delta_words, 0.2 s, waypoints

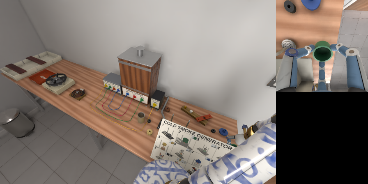R 585 733 280, 6 100 5, 55 1 -84, 49, tips 0 -30 146, 29 17 146, -30 17 146. Base. Camera 1609, 0 69 73, 100 0 0

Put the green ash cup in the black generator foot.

R left 28 up 32 away 22 tipaway 5 tipright 5 close 15t500513496i484491494m516491495 B500500500
